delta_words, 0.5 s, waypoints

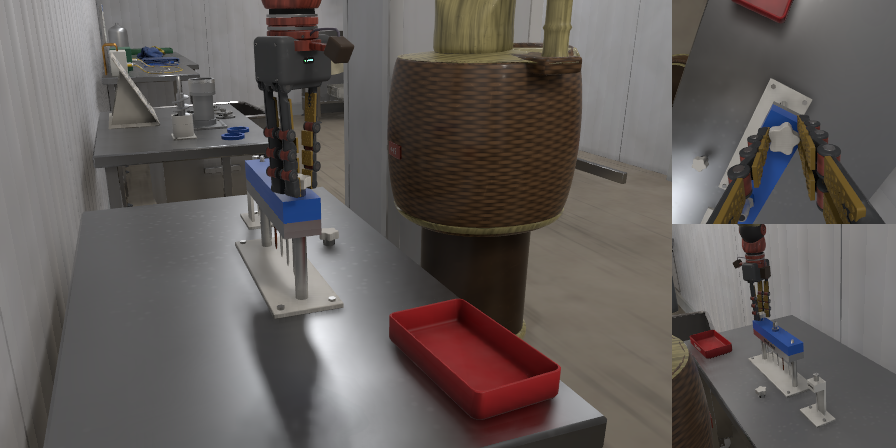R -54 204 801, 0 100 0, -66 0 -75, 32. Camera 389, -1 32 95, 100 2 0

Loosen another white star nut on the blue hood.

R right 0 ccw 65 close 3
